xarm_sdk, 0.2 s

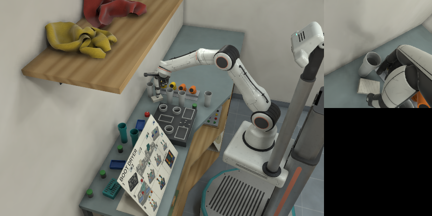R 783 -84 73, 3 11 -99, 63 -78 -7, 38, tips 22 25 176, 22 108 178, 9 62 106, -14 57 94, -30 55 84. Base. Camera -83 1137 1283, 42 -61 -67, -84 -55 -2
arm.set_servo_cartesian([782.7, -84.3, 73.0, -176.2, -5.5, 38.6])
arm.set_gripper_position(239)
arm.move_thumb(21.7, 25.3, 176.3)
arm.move_index(21.7, 108.0, 178.1)
arm.move_middle(8.7, 61.9, 105.6)
arm.move_ring(-13.9, 57.3, 94.0)
arm.move_little(-29.9, 55.4, 84.5)
base.move(0.0, 0.0, 0.0)

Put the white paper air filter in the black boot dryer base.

arm.set_servo_cartesian([782.6, -84.4, 60.0, -176.2, -5.5, 38.6])
arm.set_gripper_position(241)
arm.move_thumb(21.6, 25.1, 176.3)
arm.move_index(21.6, 108.3, 177.4)
arm.move_middle(8.7, 61.9, 105.8)
arm.move_ring(-13.5, 57.1, 93.4)
arm.move_little(-29.7, 55.2, 84.5)
base.move(-0.1, -0.1, 0.0)
